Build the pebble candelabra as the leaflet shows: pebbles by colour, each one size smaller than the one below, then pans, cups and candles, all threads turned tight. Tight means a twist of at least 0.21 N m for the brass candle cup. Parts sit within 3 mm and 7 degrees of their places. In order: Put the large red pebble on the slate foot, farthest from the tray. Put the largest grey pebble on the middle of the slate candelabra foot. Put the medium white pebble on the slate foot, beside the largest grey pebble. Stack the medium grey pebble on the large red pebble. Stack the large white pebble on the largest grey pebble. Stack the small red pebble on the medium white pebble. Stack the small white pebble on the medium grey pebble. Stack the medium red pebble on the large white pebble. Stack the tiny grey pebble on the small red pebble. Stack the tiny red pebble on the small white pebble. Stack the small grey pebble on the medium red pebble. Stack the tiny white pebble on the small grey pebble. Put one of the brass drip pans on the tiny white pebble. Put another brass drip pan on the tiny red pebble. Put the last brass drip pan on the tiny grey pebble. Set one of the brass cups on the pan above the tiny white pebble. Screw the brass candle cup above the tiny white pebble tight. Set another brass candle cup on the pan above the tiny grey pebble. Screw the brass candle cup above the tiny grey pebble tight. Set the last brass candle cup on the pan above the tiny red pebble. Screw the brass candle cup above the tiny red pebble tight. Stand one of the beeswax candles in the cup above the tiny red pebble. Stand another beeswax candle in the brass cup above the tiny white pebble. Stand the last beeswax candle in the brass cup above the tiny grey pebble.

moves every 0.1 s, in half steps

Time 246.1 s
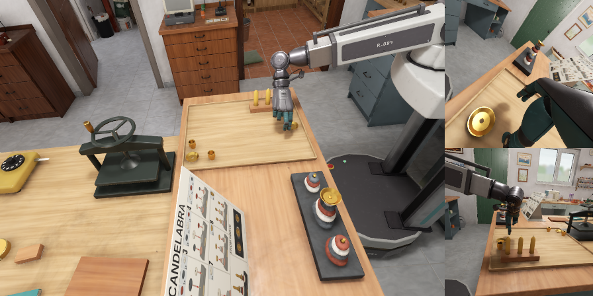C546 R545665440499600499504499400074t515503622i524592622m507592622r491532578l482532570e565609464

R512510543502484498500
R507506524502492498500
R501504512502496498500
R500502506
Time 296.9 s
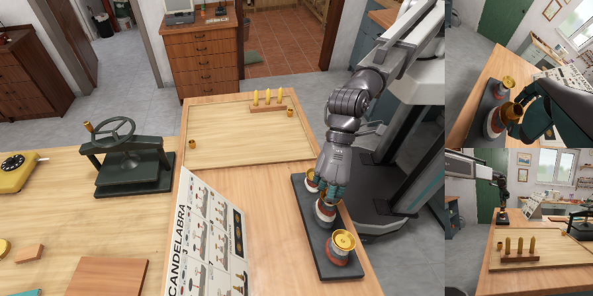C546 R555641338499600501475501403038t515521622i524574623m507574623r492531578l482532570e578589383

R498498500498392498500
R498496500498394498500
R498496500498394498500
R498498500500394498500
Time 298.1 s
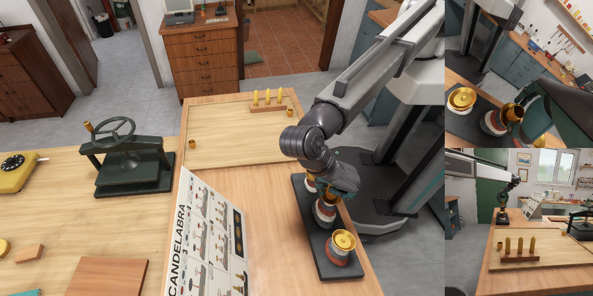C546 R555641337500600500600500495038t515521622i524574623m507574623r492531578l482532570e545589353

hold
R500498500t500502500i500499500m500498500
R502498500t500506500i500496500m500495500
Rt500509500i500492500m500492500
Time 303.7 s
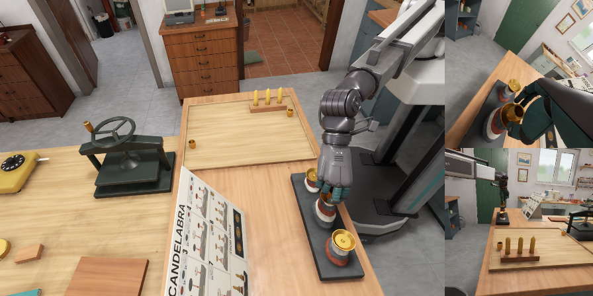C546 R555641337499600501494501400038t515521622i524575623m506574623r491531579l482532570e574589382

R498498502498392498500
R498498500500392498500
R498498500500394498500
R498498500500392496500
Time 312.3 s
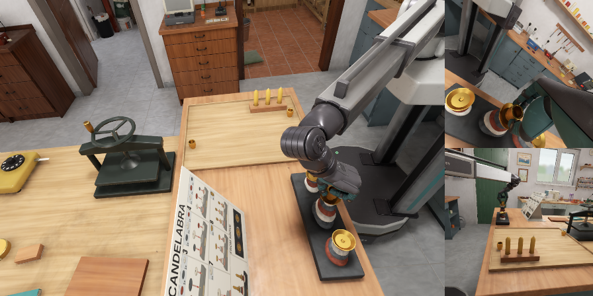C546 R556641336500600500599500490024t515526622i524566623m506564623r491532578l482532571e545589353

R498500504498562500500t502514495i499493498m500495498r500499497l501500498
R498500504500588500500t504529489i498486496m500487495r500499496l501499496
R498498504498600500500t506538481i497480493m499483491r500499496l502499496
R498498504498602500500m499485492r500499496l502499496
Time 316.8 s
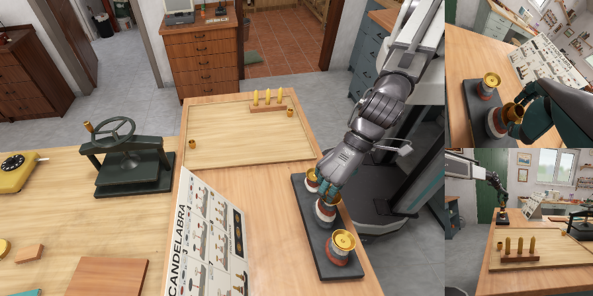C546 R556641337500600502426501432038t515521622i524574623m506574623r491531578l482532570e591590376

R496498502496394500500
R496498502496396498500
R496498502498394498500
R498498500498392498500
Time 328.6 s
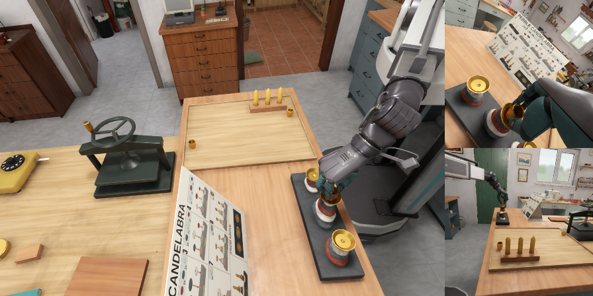C546 R555642337501600499402501482019t515529622i524564623m505563623r492529564l483531557e594590370

R500498502502606500500t504527489
R500498502502604500500t504526489i497484495m500485493
R500498500502596500500
R500498500502582500500t503526489
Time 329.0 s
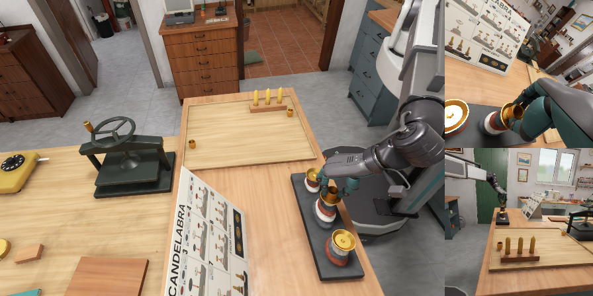C546 R555642337500600499414500551020t515529622i524564623m506563623r492529564l483531557e594590351

R500498500502568498500t504530486i497482494m500484492
R500498500502556498500t504532485i497481494m499483492
R500498500502548498500t505533485i497480494m499482491
R500498500502542498500t505533484m499481491
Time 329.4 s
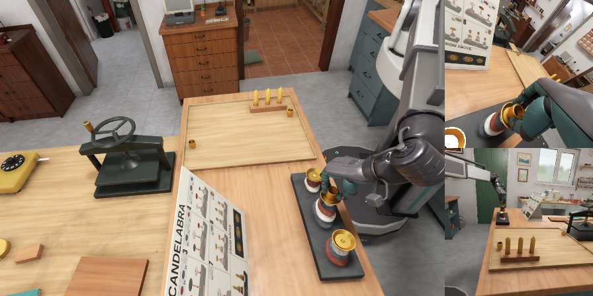C546 R556642337500600500440500580019t514529622i525564623m506563623r492529564l483531557e588590340

R500498502500538500500
R500498500500538500500
R498498500500538498500t506532485m498482491
R498498500500538498500t506531486i496482494
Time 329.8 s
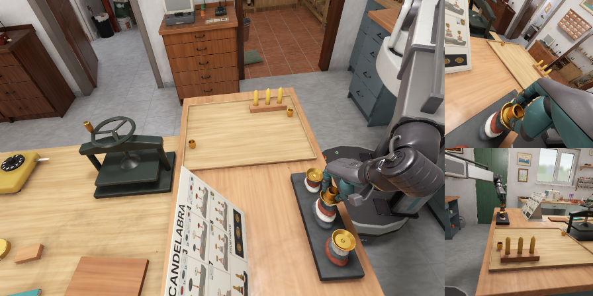C546 R556642337499600500464500593019t513529621i525563623m507563623r492529564l483531557e583590335

R500498500500530498500t507529487i496483495m498483492
Rt507528488i496484495
Rt507527489
Rm499484493
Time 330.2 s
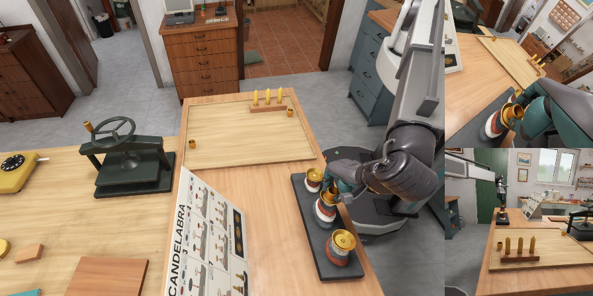C546 R556642337500600500474500597020t514529622i525564623m506563623r492529564l483531557e579590333

R498498502t506526489
hold
Rt503514496i498492498m500492497r500500499
R500498502500498500500t500501500i500501500m500501500r500500501l500500501
R500498502500494500500t500499500r500500499l500500499
R498498502500490500500r500500499l501500500
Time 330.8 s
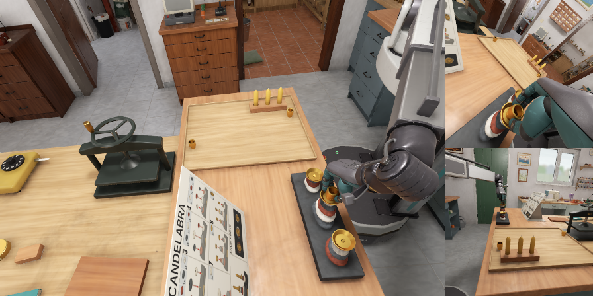C546 R556642337500600500472500596023t514527622i525566623m506565623r492529565l483531557e580590333

R498498502500478500500i500500499m500500499r500500499l501500500
R498498502500460500500t500499500i500501500m500501500
R498500502498440500500t500495500i500505500m500505500r500500501l500500501
R498500502498422500500t501492499i499508500m500509499r499501505l499500505
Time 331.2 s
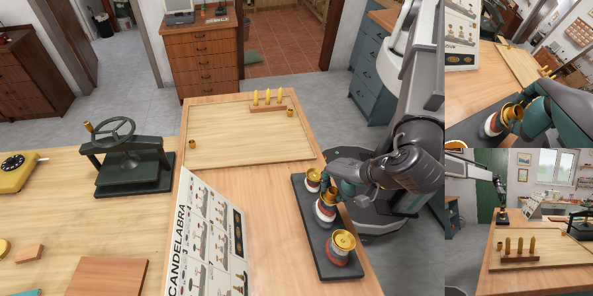C546 R556642337500600500446500584027t514525622i525568623m506567623r492529565l483531556e586590338

R500498504500410502500t501494500m500509500r499501506l500499507
R500498504500406502500t501498500m500504500l500501507
R498498504500406502500r500501503l500501504
R496498502498408502500m500499500r500501503l500501503
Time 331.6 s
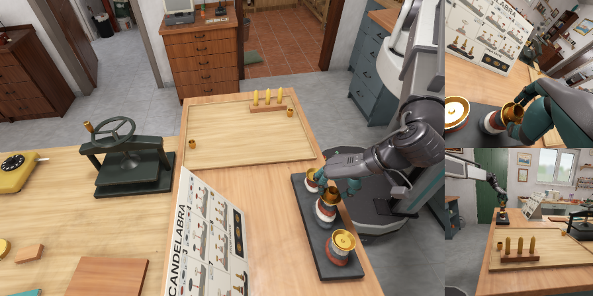C546 R555642337500600501405500532039t515520622i524574623m506575623r491530572l482531563e595590353

R498498502498416502500t500501500r500501503l500500505
R498498504498430500500r500501503l500500505
R498498504498452500500r500501503
R498498502498478500500r500500502l500501502
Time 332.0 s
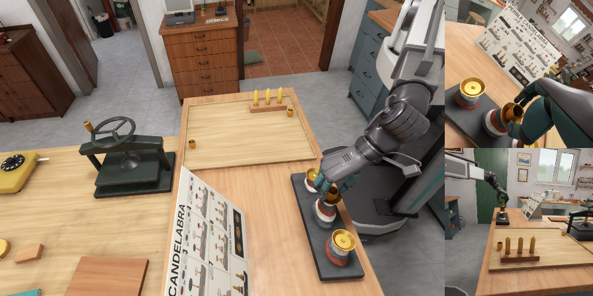C546 R555641337500600501402500482038t515521622i524574623m506574623r491531576l482531568e595590367

Rr500500502l500501502
hold
hold
R498500502t500503500i500497500m500497500
Rt500506500i500494500m500493500
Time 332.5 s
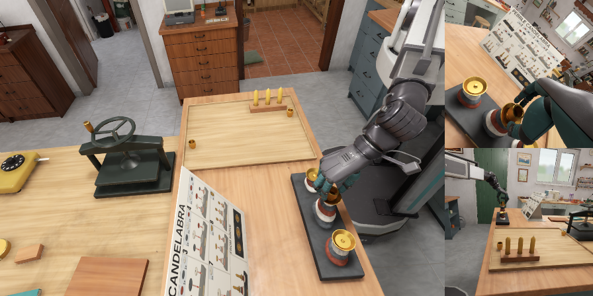C546 R555641337500600500402500480037t515522622i524574623m506574623r491531578l482532570e595590368

R498500500t500509500i500491500m500490500
R498500500500502500500t500511500i500490500m500489500
R498500502500520500500t500498500i500495500m500495500
R500500504500540500500i499497500m500500499
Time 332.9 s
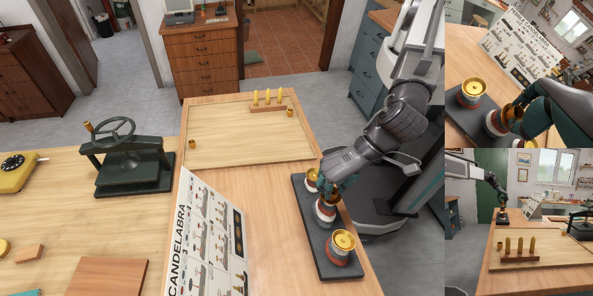C546 R555641337500600500402500482023t514527623i524565623m506565624r491531578l482532570e595590366

R500500502500550500500t502516495i498493498m499491496r500500498l501500499
R500500502500552500500t504531488i497485496m499483493r500499496l501500497
R500498504500552500500t505539481i497480493m499478490r500499496l502499496
R500498504500552500500i497480493r500499496l502499496
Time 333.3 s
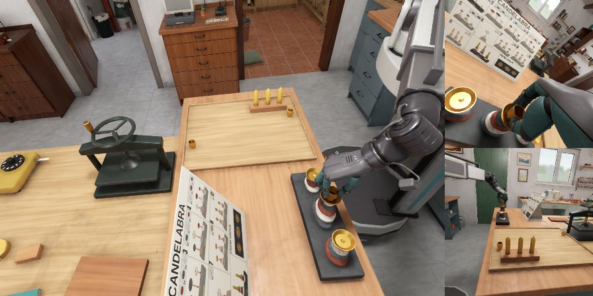C546 R555642337500600499403500523020t513529621i524563623m507565623r492531575l482531567e596590357

R500498504500552500500t506530487i497484495m498482492r500499496l502500496
R500498504500550498500t508528488i497487496r500499496l501500496
R500498504500550498500t510531485i496485495m497480490r500499496l501499496
R500498504500552498500t510534483i496483494m499479490r500499496l500499496
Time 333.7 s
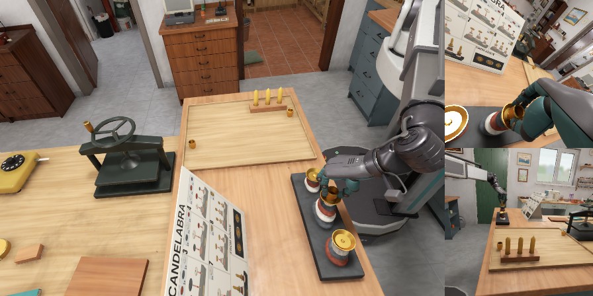C546 R555642337499600499418500557019t512530621i525563623m506565623r492529571l484531562e593590347

R500498504502552498500i496482494m499479490r500499496
R500498504502552498500t510535483i496481494m498478490r500499496l500500498
R500498502500552498500i496482494r500500496l500501498
R500498502500552500500t510533484m495479490r500500496
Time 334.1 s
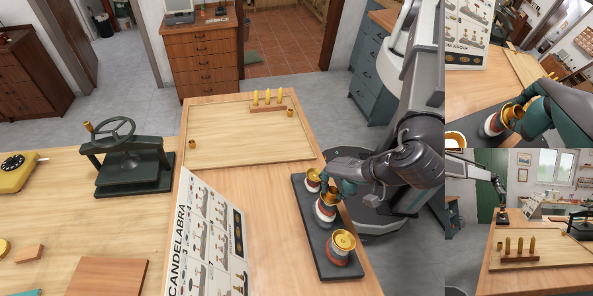C546 R555642337500600500445500583020t511529622i525563623m512565623r492528567l483530558e586590338

R500498502500552500500t512531485i497484495m493480491
R500498502500548498500t513529487i497485495r500500497
R498498502500530498500t513528488m499485493
Rt514527488m501489495
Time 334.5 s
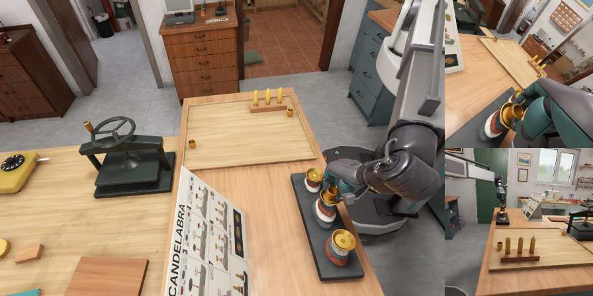C546 R556642337499600500473499596018t510530621i524564623m504561622r492528565l483531557e580590333

hold
R496498500498502500500
hold
R496498502
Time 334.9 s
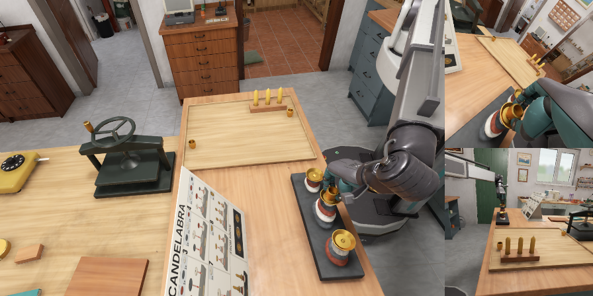C546 R556642337499600500474500597018t511530621i524565623m506562622r492528564l483531557e580590333

Rt511521492i497487497m500490496
R496498500500498500500t504507498i499496499m500497499r500500499
R496498500500496500500t500499500i500501500m500501500r500500501
R496500502498492500500r499500500
R496500502498484500500t501499500m500500499r500500499
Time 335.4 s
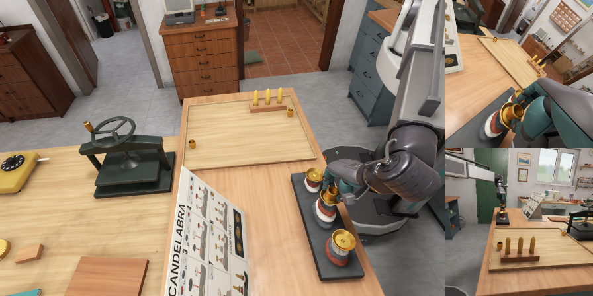C546 R556642337499600500471500596022t510528621i524567623m506564623r492528565l483531557e580590333

R496498502500468500500i500501500m500501500r500500499
R496498502500452500500t501498500i500503500m500503500
R498500502500440500500t502493500i500507500m500507500r500500503l500500503
R500500502500436500500t504491500i500509500m500510500r500501506l500500505
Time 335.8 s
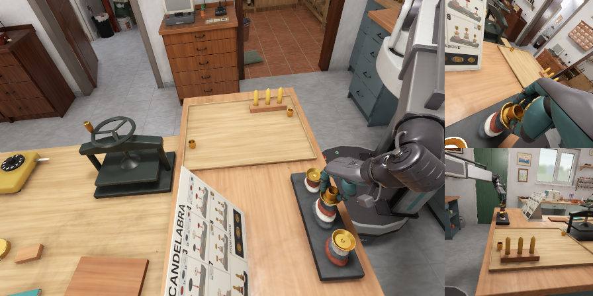C546 R555642337500600500443500582029t511525621i524570623m506568623r492528566l483531557e587590339

R500498502500438500500t503494500i499506500m501507500l500501510
R498498504498446500500t502499500i499502500r499503506l500501506
R498498504498466502500i500498500r499502505l500500503
Ri500498500m500499500l500500502
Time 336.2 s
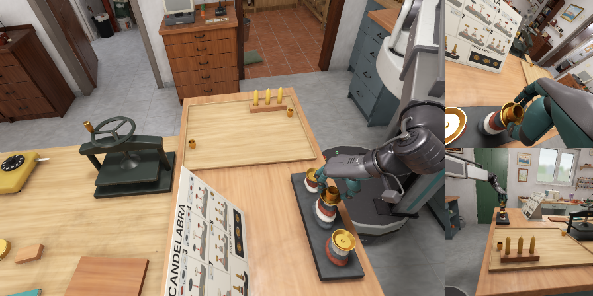C546 R555641337500600500417500555040t514520621i524575623m507575623r492531574l482531565e593590347

Ri500499500r500501503l500501502
R500500502500500500500r500500502l500501504
Rt501501500i500498500m500499500r500500502l500501505
R498500502t501504500i500495500m500495500
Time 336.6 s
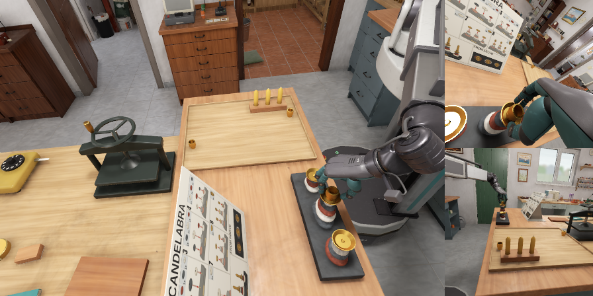C546 R556642337499600500416500554038t515521621i524574623m506574623r491531577l482532569e593590347

Rt500508500i500491500m500492500
Rt500510500i500490499m500490500
Rt500510500i500494500m500495500
Rt500499500i500499500m500499500
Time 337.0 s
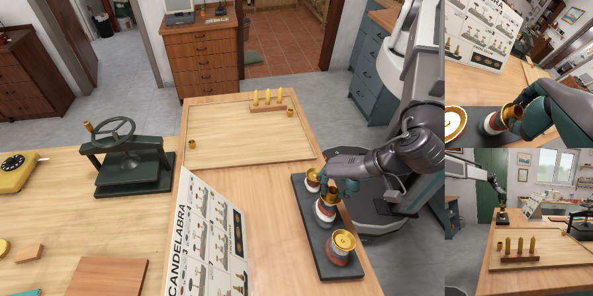C546 R556642337499600500416500555024t515527622i524566623m506566623r491531578l482532570e593590347

Rt502513495i498492498m499493497r500499498l500500499
Rt503527488i497484495m499485493r500499496l501499497
Rt505537481i497479493m499480490l502499496
Rm499482491r500499496l502499496
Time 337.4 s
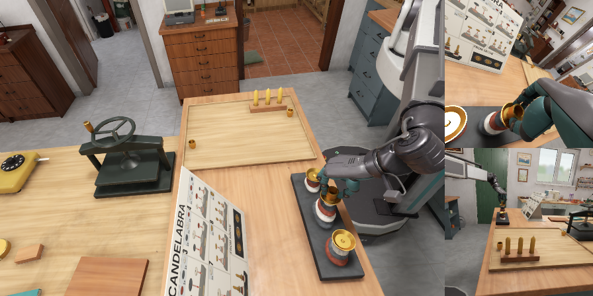C546 R556642337499600500416500555021t515529621i523565623m506564622r491531576l482531568e593590347

R498498500500502500500t505533484i497480494m500483493r500499496l502500496
R498498500500508500500t505529487i497482495m500486494r500499496l501499496
R498498502498516500500t505527488m501487495r500499496l501499496
R498498502498520498500t505530486i497480494m500484493r500499496l500499496
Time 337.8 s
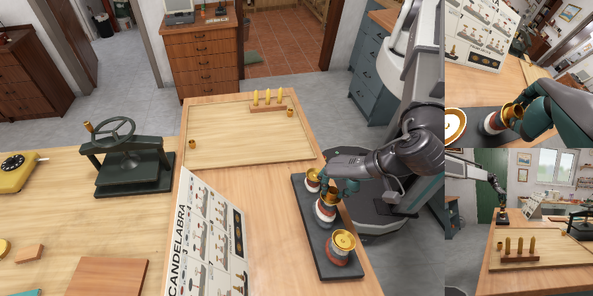C546 R556642337499600500419500559020t514529621i524565623m506564622r492529572l484530562e593590346

R498498502500520498500t506534483i497478493m499482492r500499496
R498498502500520500500t506533484i497479494m499483492r500499496l500500498
R498498502500520500500t506526489i497484495m499487494r500499496l501501498
R498498502500520500500r500500496
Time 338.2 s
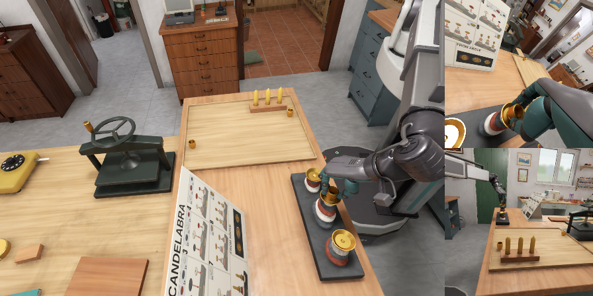C546 R556642337499600500429500571019t513529621i526564623m506564623r492528567l484530558e590590342

R498498502500520498500m499486494l500501499
R500498502500520498500t509530486i496483495m500484493r500500497
R500498504500520500500t510533484i496481494m500482492r500500497
R500498504500520500500t511535482i495480493m499481491
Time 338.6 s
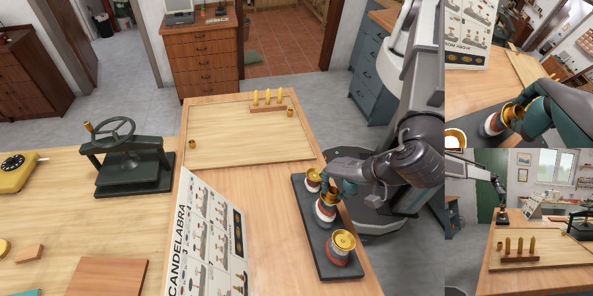C546 R556642337499600500440500580019t511530621i525563623m507565623r492528565l483531556e588590339

R500498502500520500500r500501498
R500498502500520498500t512533484i495481494
R502498504498520498500t513532484i497481494m499482492
R502498504500522500500
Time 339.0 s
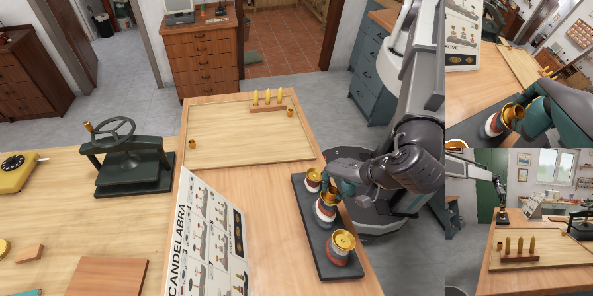C546 R555642337500600500452500588019t510530621i524563623m506564623r492529564l483531556e585590337

R502498504500522500500t514531485i497482494m499483492
R500498502500522498500t514530486i496483495m498483493
R500498502500522498500t515530486m498484493
R500498502500522500500t515529486
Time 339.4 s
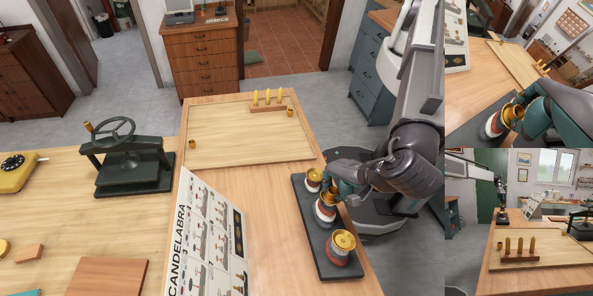C546 R555642337499600500465500594019t511530621i525563623m506565623r492529564l483531556e581590334

R502498504498520500500t515529487
hold
R500500504500506498500t513528488i495483495m500485494
hold
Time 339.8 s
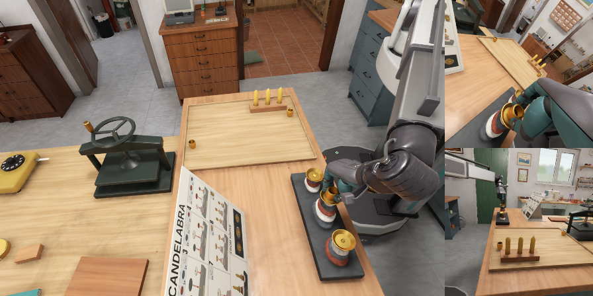C546 R555642337499600500473500596019t513529621i525563623m506564623r492529564l483531556e580590333

Ri496484495
Rt510521492i497487497m500489496
R500498502t504508498i499496499m500496499r500500499
Rt500500499i500501500m499500500r500500499l501500500
R500496502t500499500m499501500r499500500l499500500
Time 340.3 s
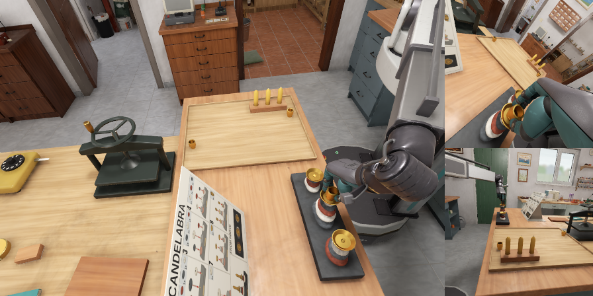C546 R555641337500600500474500596021t512528622i524564623m506565623r492529564l483531556e579590333

R500492502i500501500r499500500l499500500
R500474502t501500500m500501500r500501500l500500501
R494456506500498500500t501498500i500504500m500503500r501500500l501500500
R471458527500490500500t501494500i500510500m500506500r500500503l501500504
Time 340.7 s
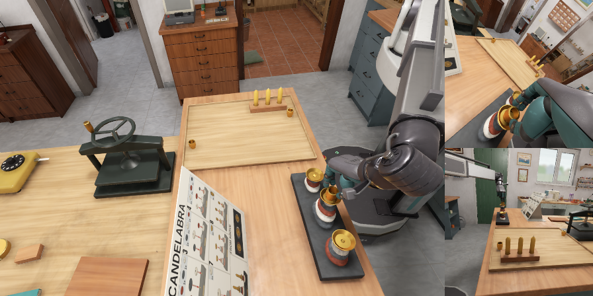C546 R555636337500600500474500596025t513527622i525567623m506567623r492529564l482531556e579586333

R446470549500482500500t501493500i499509499m501509499r500499506l500500504
R431488563500474500500t502494500r499499506l500501509
R423502568500470500500r499502508l500500505
R420508572500470500500t501499500m500501500r499501504l500500506
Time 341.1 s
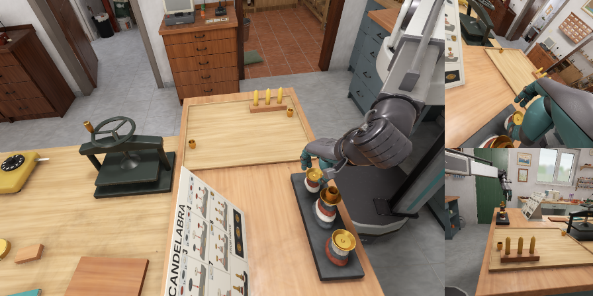C546 R542633349500600500457500591041t515519622i524576623m506576622r492529572l482531564e572583346

R418508572500470502500r500501503l500500505
R420508572500470502500r500501503
R418510572500470502500
R420512572500470502500r500501502l500501502
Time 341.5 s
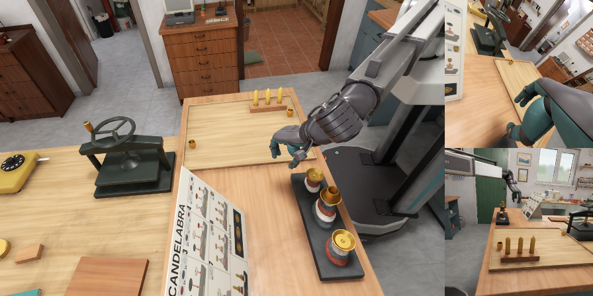C546 R525635364501600500439501579042t515519622i524576622m506576623r491530577l482531568e562584363

R418512572500470502500l500501502
R420514570500470502500
R420516570500470502500l500501502
R420518572500470502500
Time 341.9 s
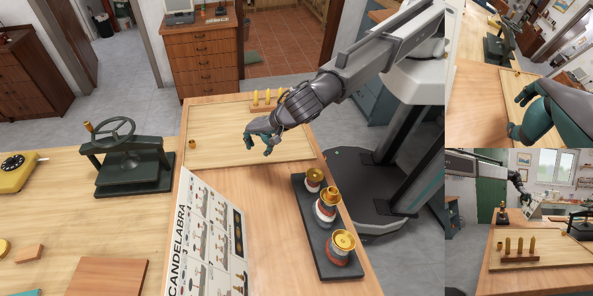C546 R508638378501600500423500564042t515519622i524576622m506576623r492531578l482532570e551587380

R420522570500472502500
R420524570500472502500
R422526570500470502500
R422528570498470502500
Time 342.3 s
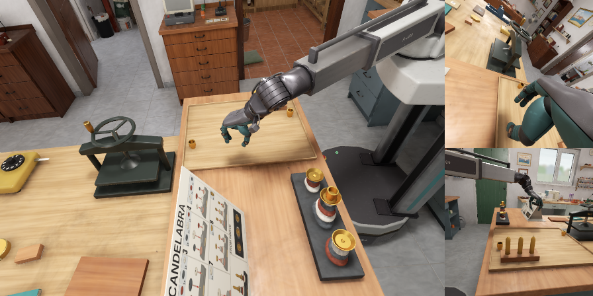C546 R492643393501600500411500546042t515519622i524576622m506576623r492531579l482532571e539591396

R422530570498472502500
R423532568500472502500
R423534568500472502500
R423536568500472502500
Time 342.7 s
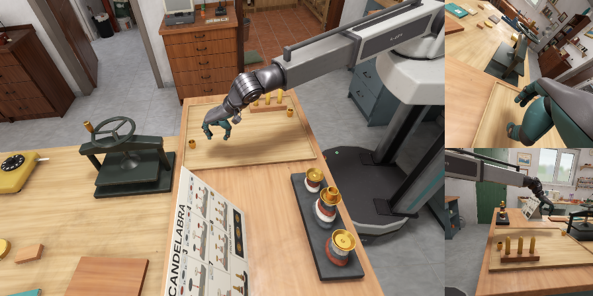C546 R476649407500600500404500526042t515519622i524576622m506576623r492531579l482532571e526597413

R423536568500472502500
R425536568500472502500
R425536568498472502500
R427536567498472502500
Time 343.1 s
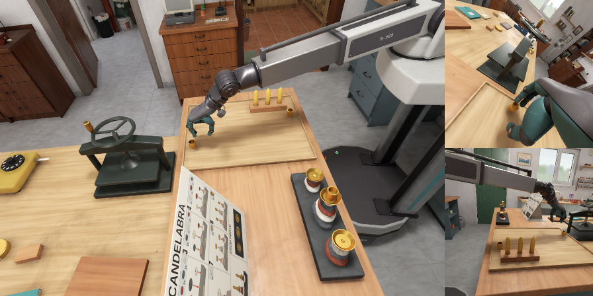C546 R460657421500600500400500506042t515519622i524576622m506576623r492531579l482532571e511603430

R433532561500474502500
R446524549500480500500
R462518536500486500500
R481510519
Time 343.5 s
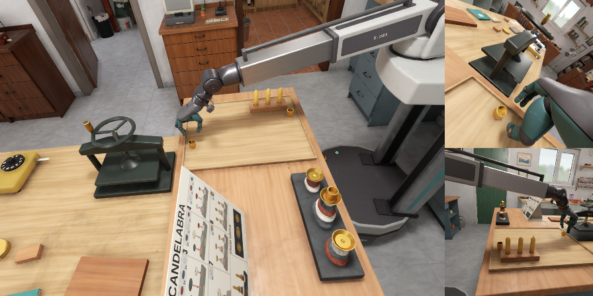C546 R449662430501600500400501491042t515519622i524576622m506576623r492531579l482532571e500608442

R494502508
hold
hold
hold
B500496500
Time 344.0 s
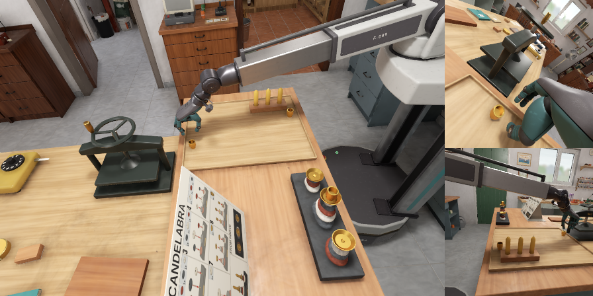C546 R448663432500600500401500490042t515519622i524576622m506576623r492531579l482532571e499609443

B501491500
B501492500
hold
hold
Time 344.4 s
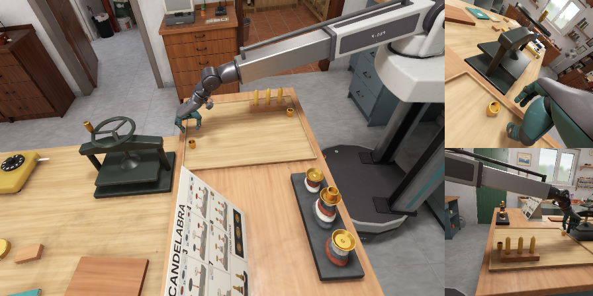C546 R448663435500600500401500490042t515519622i524576622m506576623r492531579l482532571e499609445

hold
hold
hold
R501510474t500501500m500499500
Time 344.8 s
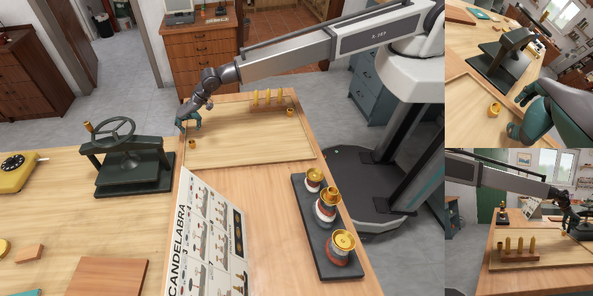C546 R448663434500600500401500490042t515519622i524576622m506576623r492531579l482532571e499609445

R505524448t500503500i500499500r500500499l501500500
R504540452t501508499i500497500m500496499r500499497l501500498
R501548472t500500501i500501500m500500501r500500499l500500501
R500540490t500498501i500500501m500501501l500500501
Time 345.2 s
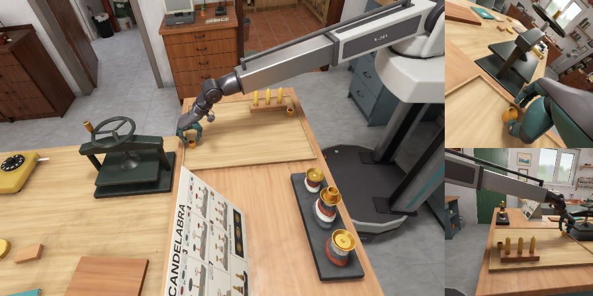C546 R448670425500600500401500490035t515524621i524574622m506574622r492531577l482532569e499615437

R502526498
R500512502t500498500
hold
hold
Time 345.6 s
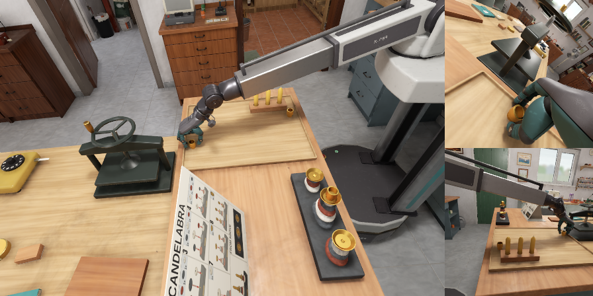C546 R448674425500600500401500490040t515520622i524575623m506575623r492531578l482532570e499619437

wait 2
Rt500504500i500492500m500495500
Rt500508500i500490500m500492500
Rt500511500i500490499m500489500
Rt500505500m500494500
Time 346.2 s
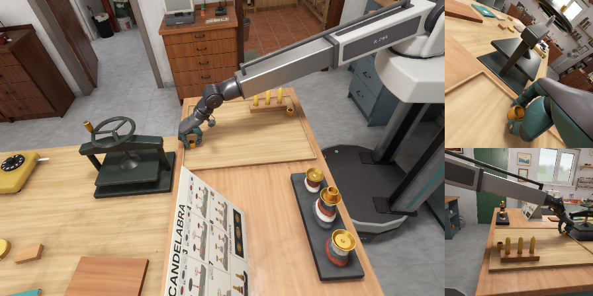C546 R448674425500600500401500490025t515527622i524566623m506567623r492531578l482532570e499619437

Rt500500499
Rt501514495i499491498m500492496r500500498l501500499
Rt503528488i498485496m499486493r500499496l501499497
Rt505535483i497481494m499482491l502499496
